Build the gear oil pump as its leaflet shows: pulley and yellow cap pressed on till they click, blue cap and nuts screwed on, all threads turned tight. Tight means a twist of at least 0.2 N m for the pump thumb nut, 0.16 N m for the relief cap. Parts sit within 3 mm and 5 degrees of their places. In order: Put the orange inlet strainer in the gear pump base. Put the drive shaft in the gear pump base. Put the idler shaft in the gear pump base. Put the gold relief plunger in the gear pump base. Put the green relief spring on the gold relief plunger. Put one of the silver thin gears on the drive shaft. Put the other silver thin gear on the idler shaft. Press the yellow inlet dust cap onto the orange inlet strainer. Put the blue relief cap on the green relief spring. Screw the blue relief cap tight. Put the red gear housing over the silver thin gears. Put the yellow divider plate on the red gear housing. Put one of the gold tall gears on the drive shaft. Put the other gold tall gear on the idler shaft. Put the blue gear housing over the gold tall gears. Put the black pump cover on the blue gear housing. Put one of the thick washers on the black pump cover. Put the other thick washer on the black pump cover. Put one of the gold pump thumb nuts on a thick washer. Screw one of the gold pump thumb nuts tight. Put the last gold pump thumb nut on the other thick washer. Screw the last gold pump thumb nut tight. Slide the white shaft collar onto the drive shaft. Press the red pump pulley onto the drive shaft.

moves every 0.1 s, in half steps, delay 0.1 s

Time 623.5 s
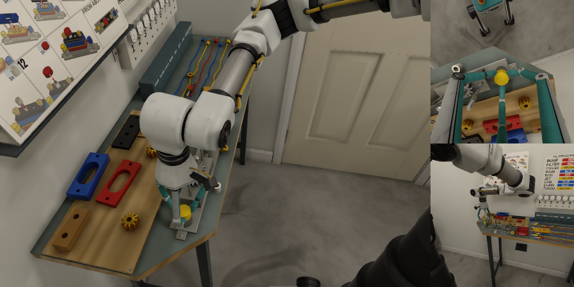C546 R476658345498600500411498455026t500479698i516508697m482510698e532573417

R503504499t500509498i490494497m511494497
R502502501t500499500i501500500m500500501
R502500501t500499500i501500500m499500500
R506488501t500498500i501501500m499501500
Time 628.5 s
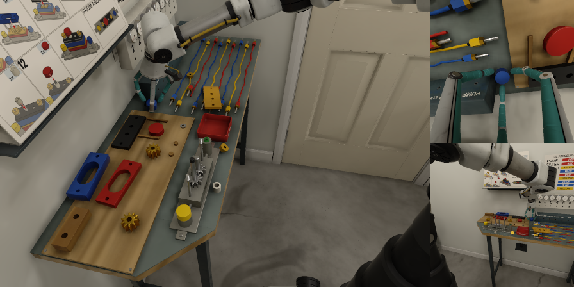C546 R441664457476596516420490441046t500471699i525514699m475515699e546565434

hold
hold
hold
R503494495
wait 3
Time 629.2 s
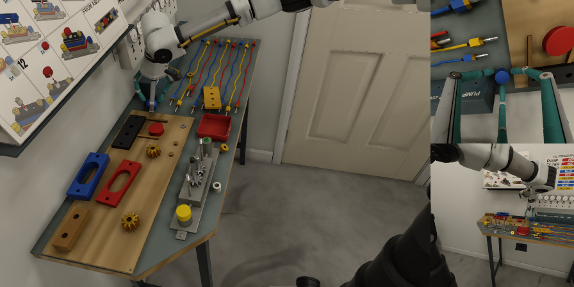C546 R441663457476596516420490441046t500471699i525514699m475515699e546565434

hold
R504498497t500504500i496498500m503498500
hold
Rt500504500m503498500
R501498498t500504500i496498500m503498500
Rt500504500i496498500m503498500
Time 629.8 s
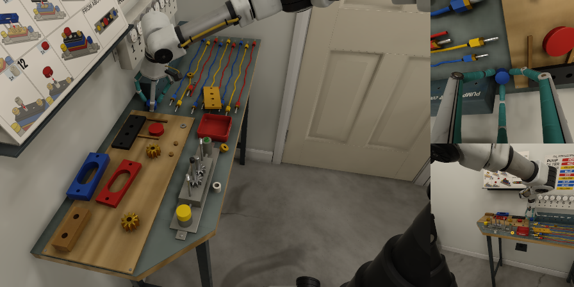C546 R441664457476596516420490441037t500475699i522512699m478513699e547565434

Rt500504500m503498500
Rt500499500i501500500m503498500
R503494495t500503499i496498499m503498499
R507484492501496498500t500509497i488493496m510494497
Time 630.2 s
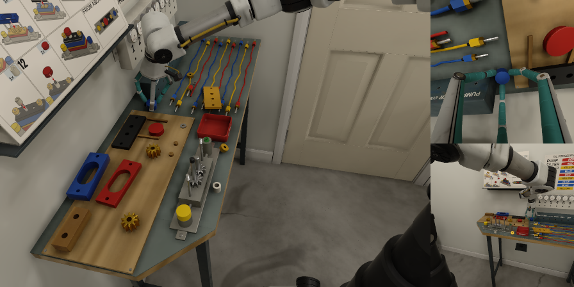C546 R441664457476596516420490441034t500477699i521512700m480511699e546565434

R515470485502492496500t500512497i485492495m512493496
R532454470501480494500t500510497m513493496
R553446454501470489500i488493496e542464536
R574442431500456484500i488492496e552458542
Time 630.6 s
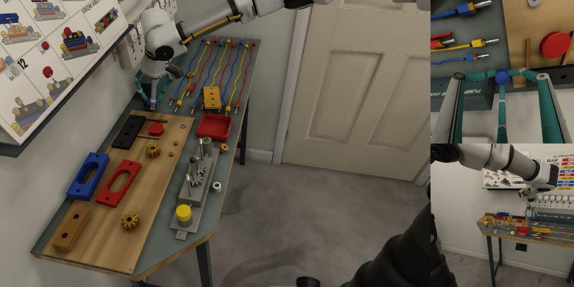C546 R444659454477596515424492436030t500479699i518511699m480511699e551561438

R587444415499444481500e553458540
R593448405498436478500t500510497i486491495m515492495
R596452400498430478500t500512497i484490495m516490494
R593456396495426479500t500513496i482489493m518489493
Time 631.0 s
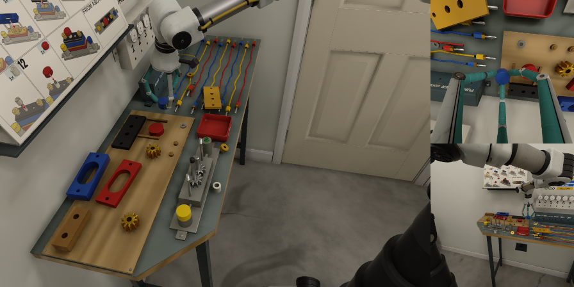C546 R459650440483598509448499415030t500479698i519511699m481511699e561554445

R592464393494422478500
R588470389491418479500i482489494
R585476387490416481500
R579486388486416483500e512486507
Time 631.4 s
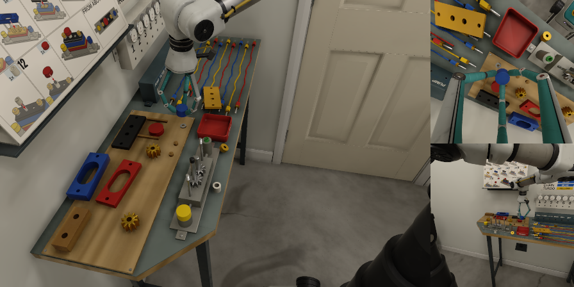C546 R475644422493600501492500400029t500480698i518511699m481511699e567551448

R574494394485420485500t500511497i485491495m515492495
R558506415487436491500t500512496i483490494m517490494
R541510438490454492500t500509498i488492496m512493496
R524510465493474496500
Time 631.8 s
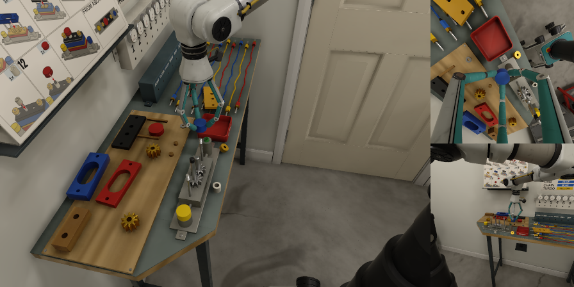C546 R487644405502600492535492407029t500479698i518511699m481511699e567550448

hold
Ri488493496
hold
hold
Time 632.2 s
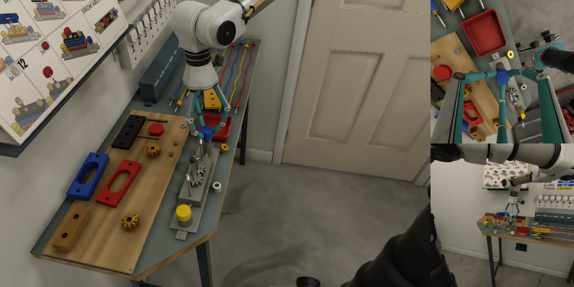C546 R490645402504599490542489410030t500479699i519510699m481511699e567550448

hold
R502498496
R501500498
hold
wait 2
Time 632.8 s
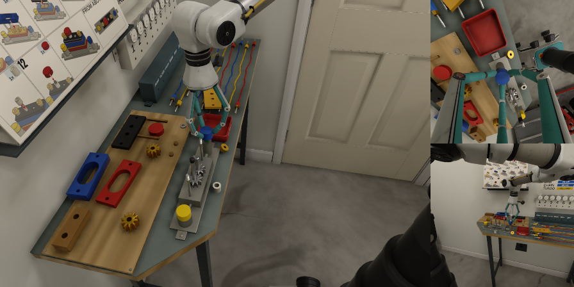C546 R489646402504599490542489410030t500479699i519510699m481511699e567551448

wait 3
R502498496504500502500
R503500495509500505500
R503502495511500506500
R503506495
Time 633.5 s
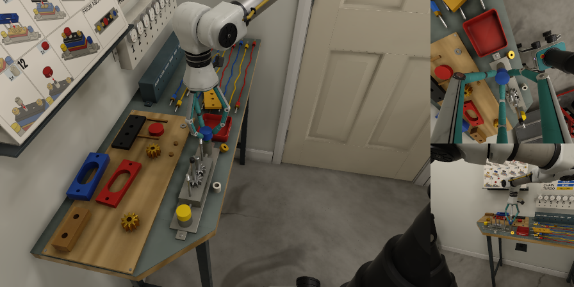C546 R489646402502600492542492410030t500479699i519510699m481511699e567551448

R502506496
R501508498502500501500
R501508498
R502508496
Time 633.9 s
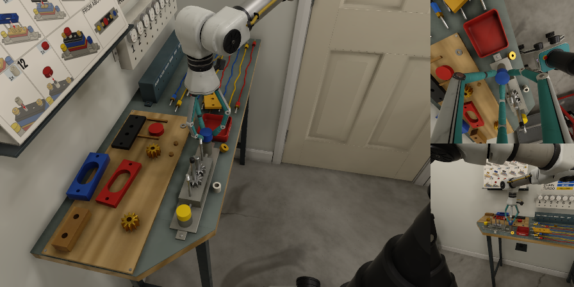C546 R489648402501600495542495409030t500479699i519510699m481511699e567552448

R500508496
R499508497
R501510498
R501510498
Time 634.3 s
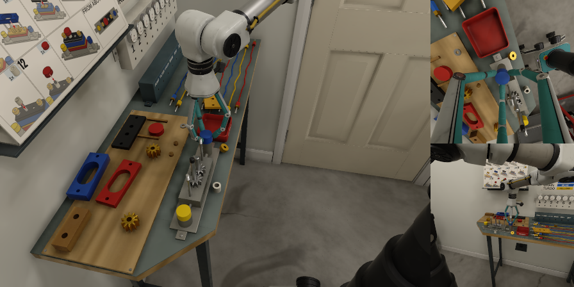C546 R489650402501600495542495409030t500479699i519510699m481511699e567553447

R504508497
Ri487493496m512491496
Rt500512497i485492496m515490495
Rt500513496i484491495m517489494
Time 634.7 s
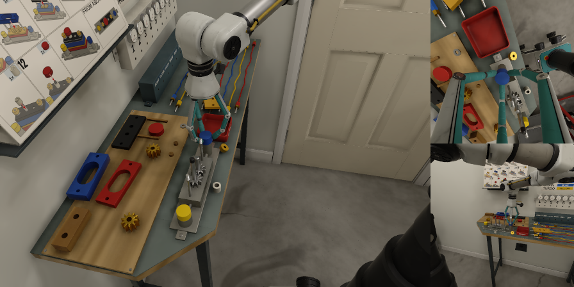C546 R489650402501600495542495410030t500479699i518511698m481510699e566553447

Rt500514496i483490495m518489494
R502498496
Rm518489493
hold
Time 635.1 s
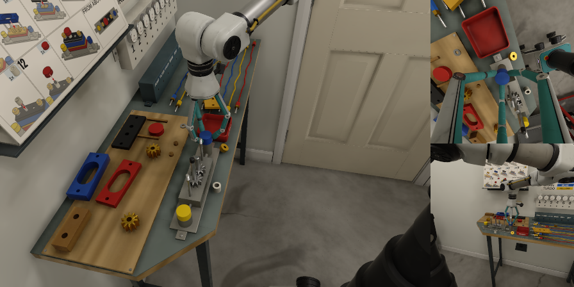C546 R489650402501600495542495410029t500479699i518511699m481510699e566553447

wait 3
R504500497
R504502497
hold
hold
R502504496i484489494m518490493
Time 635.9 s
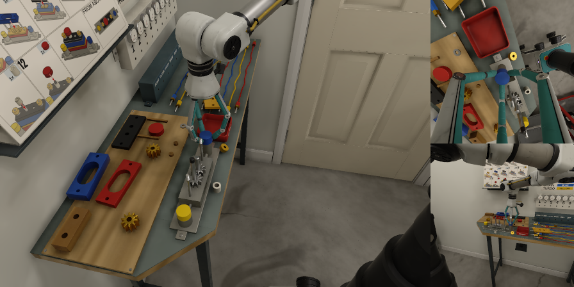C546 R489650402501600495542495410029t500479699i518511699m481510699e566553447

R504504497
R504500497
hold
R505500496
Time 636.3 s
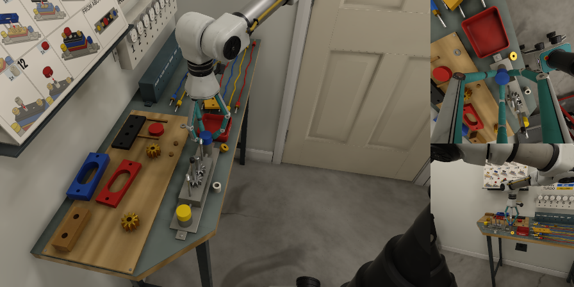C546 R489650402501600495542495410029t500479699i518510698m481510698e567553447

R502498496
R499498497
R501498498
R503496499t500511497i487491496m515492495
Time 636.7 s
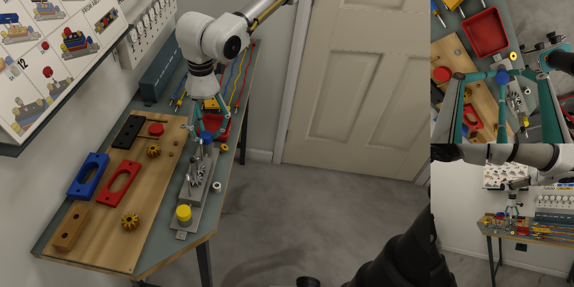C546 R489650402501600495542495409029t500479699i518510699m481510698e566553447

Rt500513496i484490495m517490494
R502500501t500511497i486491496m515491495
R500502500t500509498i488493496m511492496
R498504499
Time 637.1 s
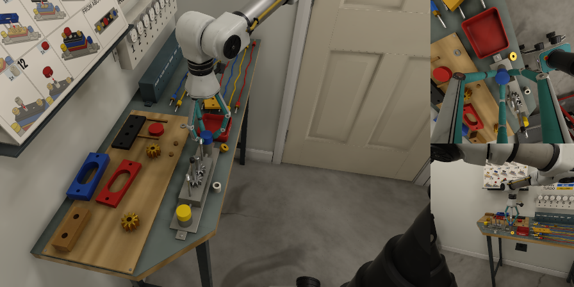C546 R489650402501600495542495409030t500479699i519510699m482511698e567553447

R501504498
R502504496
R503504499i486491495m513491495
R503506499t500511497i485490495m515490495
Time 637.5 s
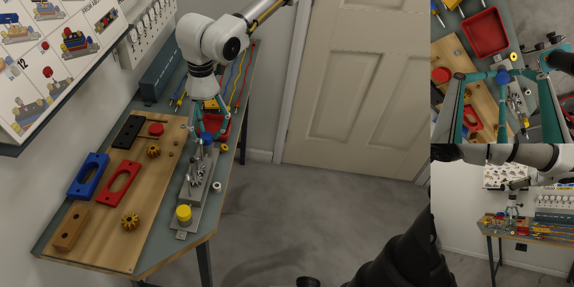C546 R489651402501600495542495410030t500480699i519511699m481511699e567553447

R501508498t500512496i483489494m517489494
Rt500513496i482489493m517488493
R502506496
R504504497i482489494
hold
